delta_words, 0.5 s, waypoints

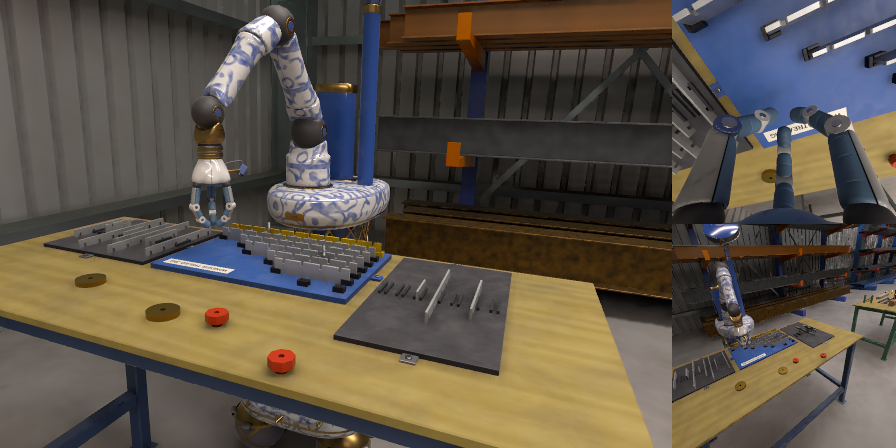R -287 258 1075, 1 100 -1, 29 -1 -96, 17, tips 0 -17 147, 14 8 146, -14 8 147. Base. Camera 1207, 1 23 97, 100 -3 0

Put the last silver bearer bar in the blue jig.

R left 176 up 3 away 106 ccw 28 open 1t500501500i500500500m500500500 B500500500
